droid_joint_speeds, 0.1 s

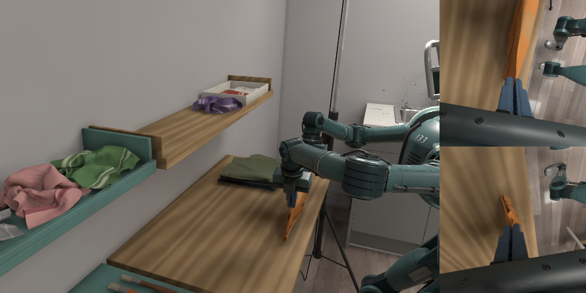R joints 68 27 -58 98 80 -100 -25, 461 -61 949, -1 26 -96, -100 0 1, 2. L joints 108 50 -110 104 -70 70 -42, 459 181 948, 0 -26 -97, -100 0 0, 3. Torso joints 355. Base. Camera 249 1229 1509, 38 -86 -33, -91 -41 1

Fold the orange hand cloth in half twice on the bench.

[-0.07, 0.16, 0.01, 0.56, 0.10, -0.02, 0.39, 1.00, 0.12, 0.28, -0.02, 0.56, -0.10, -0.01, 0.30, 0.95, -0.003, 0.000, 0.000, 0.00]
